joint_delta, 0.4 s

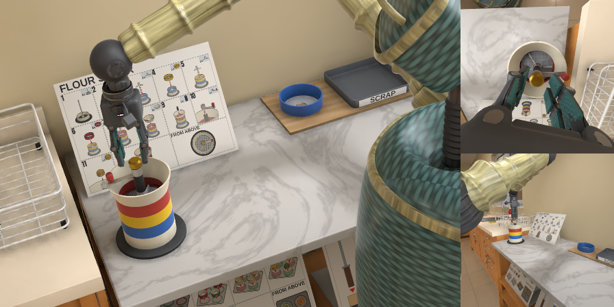R joints 125 21 54 92 -57 -71 -73, 780 -25 247, 0 -1 -100, 79 61 0, 40. Torso joints 628. Camera -258 927 1208, 51 -63 -58, -82 -56 -11

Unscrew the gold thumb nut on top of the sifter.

R550460417501575557961500
